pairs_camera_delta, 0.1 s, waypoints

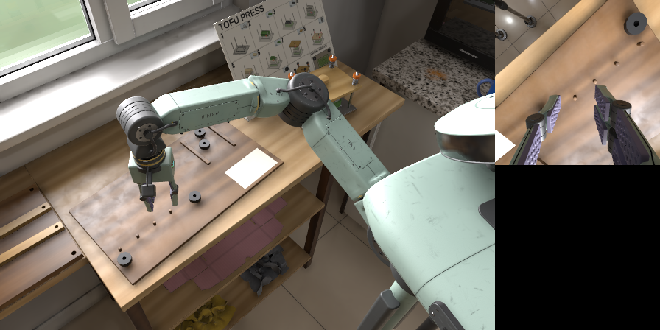R -197 78 931, 0 65 76, -100 5 -4, 43. Base. Camera 864, 1 -65 -76

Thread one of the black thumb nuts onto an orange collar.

position x=-31 y=+37 z=-19 rotation rx=+0.0 ry=-4.0 rz=-3.9 | base forward=+0 left=+0 turn_left=+0.0
